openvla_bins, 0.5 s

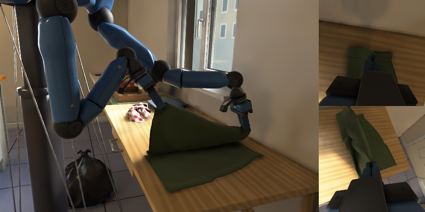R 5 -3 958, 58 81 9, 17 -1 -99, 8. L 382 90 1116, 33 89 33, 28 24 -93, 4. Base. Camera 1264, 2 -97 -25

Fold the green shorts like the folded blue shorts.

128 128 128 128 128 127 13 128 128 128 128 128 128 0 133 117 128
